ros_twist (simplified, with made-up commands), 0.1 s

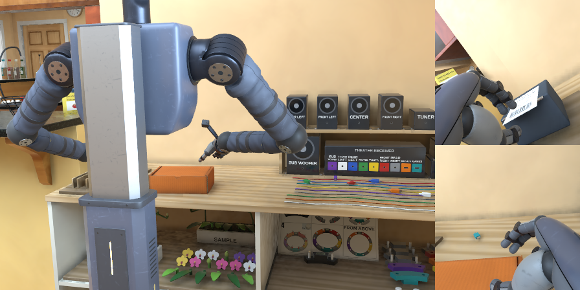R 607 -9 132, 32 71 -63, 95 -19 27, 47, tips 15 16 124, 24 77 125, 6 78 125, -9 40 66, -21 39 59. L 660 427 107, 72 7 -69, -69 -8 -72, 23, tips 15 -28 124, 24 -66 126, 6 -66 125, -10 -40 66, -21 -39 60. Base. Camera -1089 -504 479, 95 25 -17, 25 -97 -3

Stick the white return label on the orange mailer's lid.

right_twist: {linear: {x: 0.000, y: 0.000, z: 0.000}, angular: {x: 0.00, y: 0.00, z: 0.00}}
right_gripper: {position: 0.047}
right_thumb: {thumb_x: 0.000, thumb_y: 0.000, thumb_z: 0.000}
right_index: {index_x: 0.000, index_y: 0.000, index_z: 0.000}
right_middle: {middle_x: 0.000, middle_y: 0.000, middle_z: 0.000}
right_ring: {ring_x: 0.000, ring_y: 0.000, ring_z: 0.000}
right_little: {little_x: 0.000, little_y: 0.000, little_z: 0.000}
left_twist: {linear: {x: 0.000, y: 0.000, z: 0.000}, angular: {x: 0.00, y: 0.00, z: 0.00}}
left_gripper: {position: 0.023}
left_thumb: {thumb_x: 0.000, thumb_y: 0.000, thumb_z: 0.000}
left_index: {index_x: 0.000, index_y: 0.000, index_z: 0.000}
left_middle: {middle_x: 0.000, middle_y: 0.000, middle_z: 0.000}
left_ring: {ring_x: 0.000, ring_y: 0.000, ring_z: 0.000}
left_little: {little_x: 0.000, little_y: 0.000, little_z: 0.000}
cmd_vel: {linear: {x: 0.000, y: 0.000}, angular: {z: 0.00}}
